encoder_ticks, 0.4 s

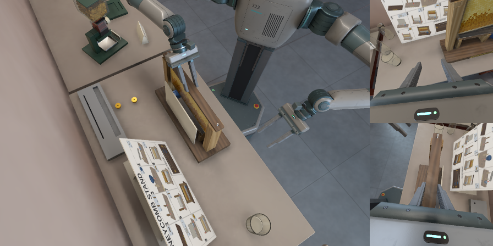R joints 108 61 -99 129 -88 58 16, 543 -187 327, 32 44 -84, 81 -59 0, 38. L joints 94 62 -104 129 -123 44 38, 599 194 238, 54 -44 -72, -67 -74 -4, 66. Torso joints 799. Base. Camera 1086 12 1178, -39 -16 -91, -40 91 1
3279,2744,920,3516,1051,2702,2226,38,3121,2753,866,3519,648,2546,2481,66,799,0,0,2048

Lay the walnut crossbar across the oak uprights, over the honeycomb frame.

3280,2746,921,3515,1054,2704,2223,51,3121,2753,866,3519,648,2546,2482,66,800,0,0,2048
